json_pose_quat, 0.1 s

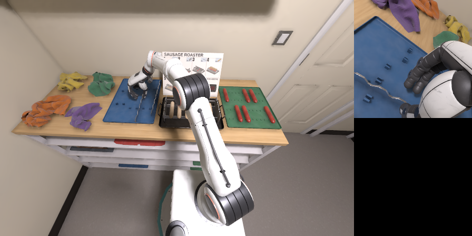R 653 457 925, -1 3 -100, -1 100 3, 30, tips 21 41 176, 34 92 178, 9 92 178, -14 57 94, -30 55 85. Base. Head 3 53. Camera 16 162 1535, 60 3 -80, 5 -100 0
{"arm": {"position": [0.653, 0.457, 0.925], "rotation": [0.003, 0.003, -1.000, -0.013], "gripper": 0.030, "thumb": [0.021, 0.041, 0.176], "index": [0.034, 0.092, 0.178], "middle": [0.009, 0.092, 0.178], "ring": [-0.014, 0.057, 0.094], "little": [-0.030, 0.055, 0.085]}, "base": [0.000, 0.000, 0.000], "head": [0.051, 0.926]}

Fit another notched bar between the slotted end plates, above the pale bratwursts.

{"arm": {"position": [0.652, 0.457, 0.921], "gripper": 0.023, "thumb": [0.021, 0.044, 0.176], "index": [0.034, 0.087, 0.178], "middle": [0.009, 0.087, 0.178]}}
